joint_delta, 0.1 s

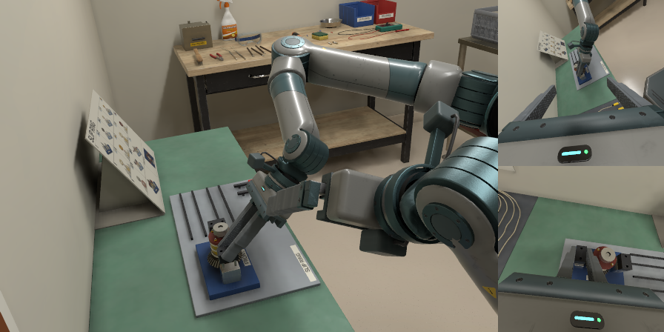R joints 107 51 -116 126 -135 71 95, 667 -275 103, 68 -8 -72, -12 -99 -1, 26. L joints 75 24 -31 96 100 -91 132, 615 23 348, 2 -82 -57, -88 25 -40, 128. Torso joints 660. Base. Camera 863 439 685, -30 -83 -47, -92 38 -8

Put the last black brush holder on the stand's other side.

R497500500499496499501491 B500500500
